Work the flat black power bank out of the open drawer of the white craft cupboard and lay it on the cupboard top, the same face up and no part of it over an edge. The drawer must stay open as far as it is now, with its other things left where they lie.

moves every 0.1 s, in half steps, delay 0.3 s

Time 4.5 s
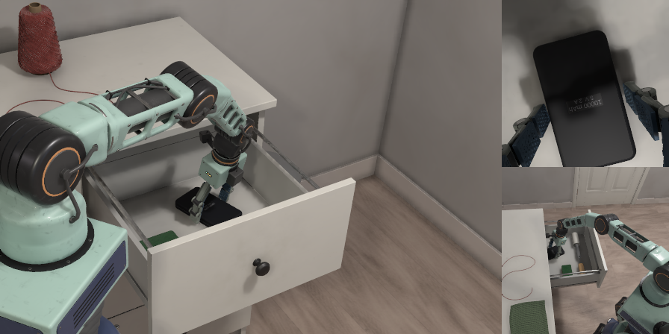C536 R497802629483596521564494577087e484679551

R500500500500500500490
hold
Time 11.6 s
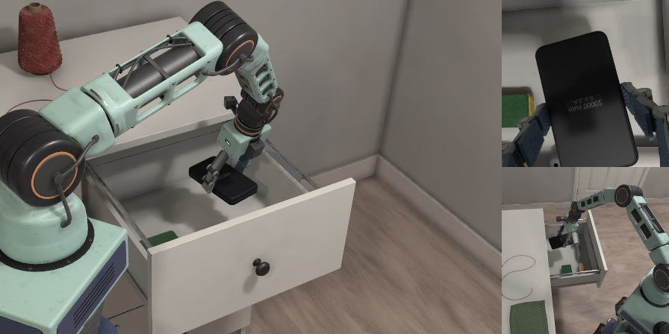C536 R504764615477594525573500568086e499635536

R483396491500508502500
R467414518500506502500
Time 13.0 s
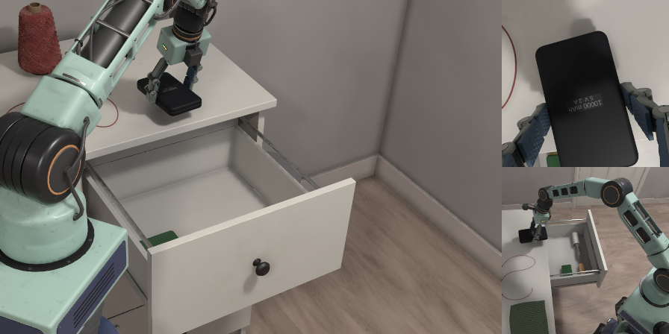C536 R467732648479594526579500561086e469629553

R496528504
R498514500
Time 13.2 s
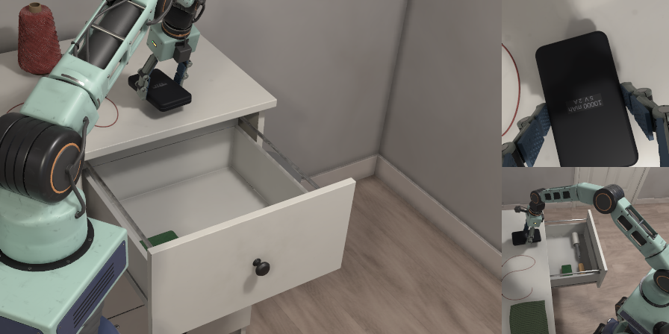C536 R464736653479594527579500561086e468634556

hold
hold
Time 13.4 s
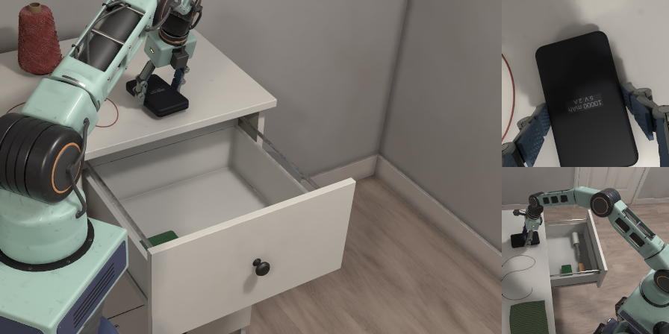C536 R463740654479594527579500561086e467636557

R502506498500500500522
hold
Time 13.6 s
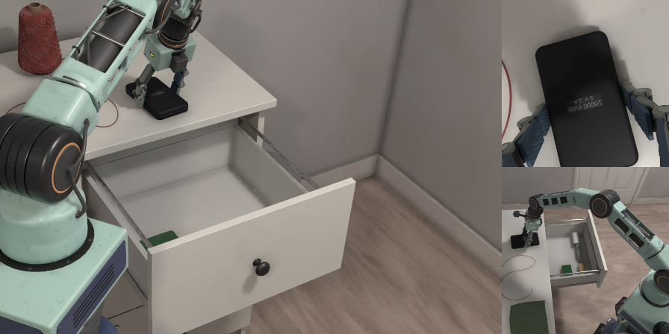C536 R463740654479594527579500561086e468636557

hold
hold
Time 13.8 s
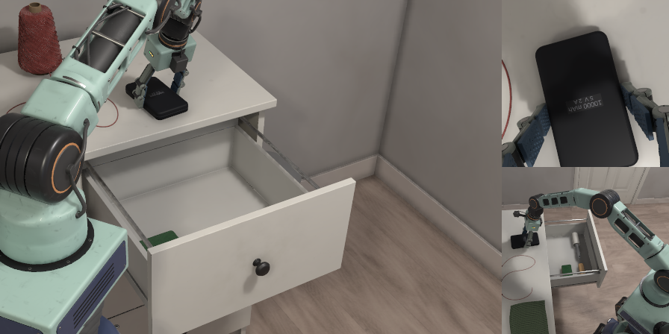C536 R463740654479594527579500561086e468636557

hold
hold
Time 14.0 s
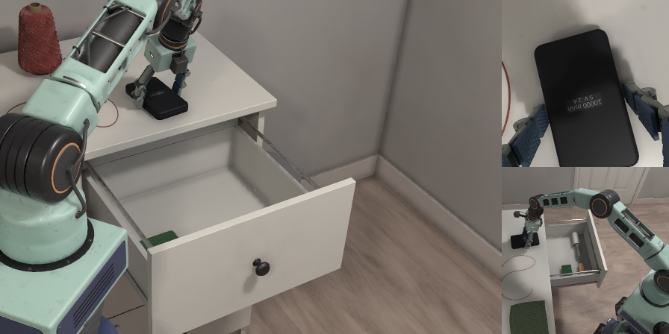C536 R463741654479594527579500561105e468637557

R500490500
R500474500
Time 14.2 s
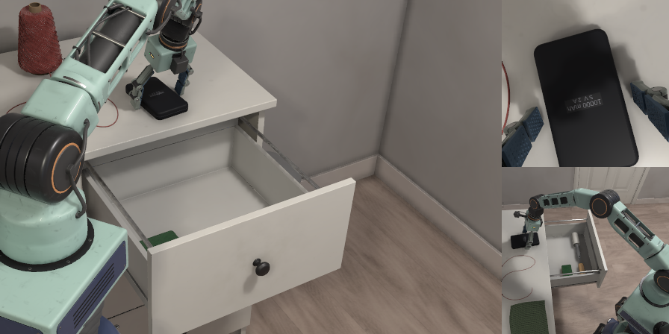C536 R463741654479594527579500561108e468636557

R498454496
R497440490
R497430480500500500508
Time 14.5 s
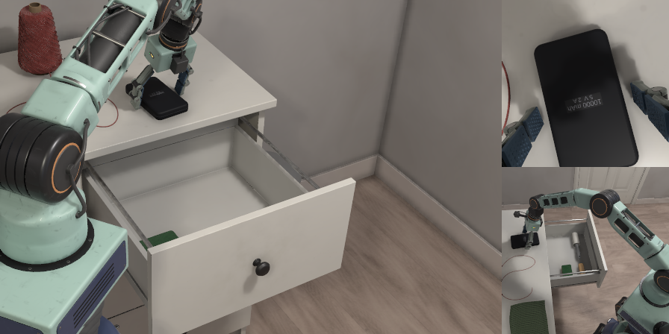C536 R463740654479594527579500561108e468636556

R496428464
R493430454498500500512
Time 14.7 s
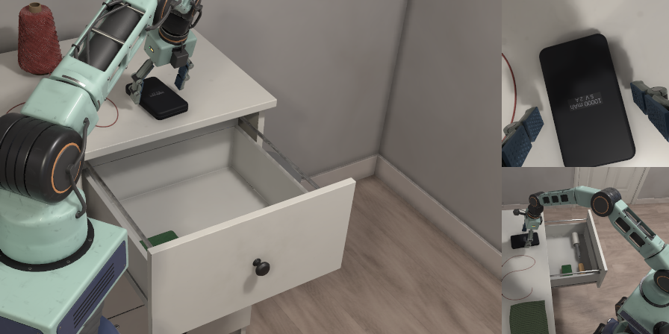C536 R463734653479594527579500561108e467630554

R493434450
R493446456498500500503
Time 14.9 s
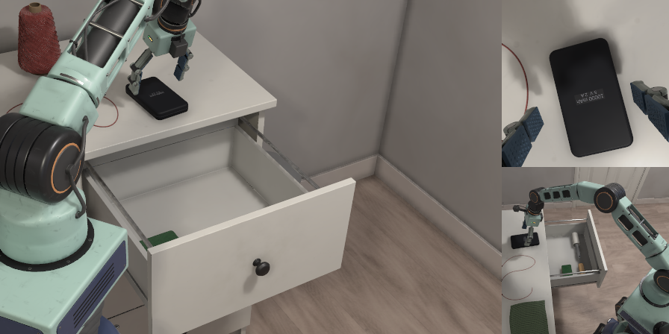C536 R462726650479594528579500561114e468622551

R496462468
R497478482
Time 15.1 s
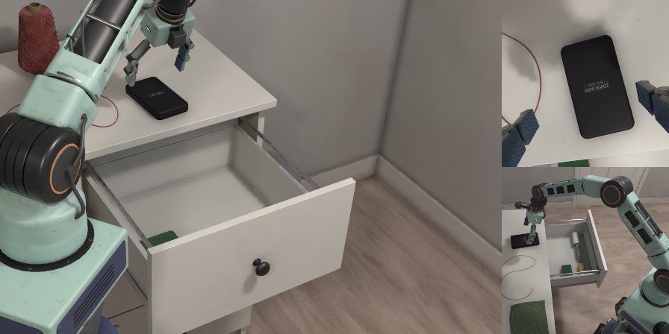C536 R462719645479594527579500561122e467613546

R497490492
hold
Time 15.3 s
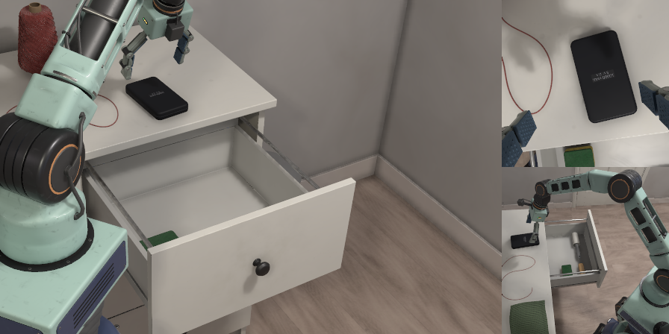C536 R461713640480594528580500560124e467609542

hold
hold
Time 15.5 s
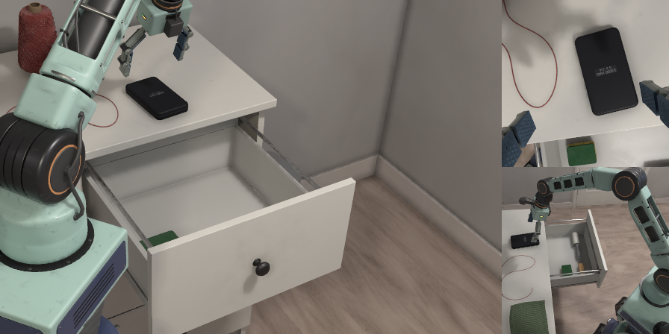C536 R461711639479594527580500561125e467607541

hold
hold
